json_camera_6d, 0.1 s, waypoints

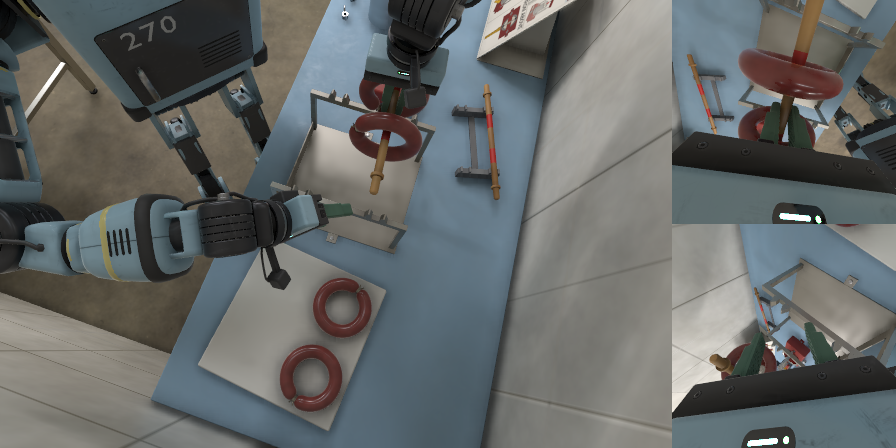R -8 -14 654, 65 -9 75, -71 29 64, 56. L 96 -202 640, -5 31 95, -97 -23 3, 13. Base. Camera 851, 4 -32 -95
{"right": {"position": [-0.008, -0.014, 0.654], "rotation": [0.282, 0.951, -0.124, -0.706, 0.293, 0.645], "gripper": 0.056}, "left": {"position": [0.096, -0.202, 0.640], "rotation": [-0.227, 0.922, -0.314, -0.973, -0.231, 0.027], "gripper": 0.013}, "base": [0.000, 0.000, 0.000]}

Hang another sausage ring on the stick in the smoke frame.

{"right": {"position": [-0.020, 0.030, 0.655], "rotation": [0.237, 0.940, -0.246, -0.760, 0.337, 0.556], "gripper": 0.056}, "left": {"position": [0.108, -0.183, 0.656], "rotation": [-0.224, 0.921, -0.318, -0.973, -0.228, 0.024], "gripper": 0.000}, "base": [0.000, 0.000, 0.000]}
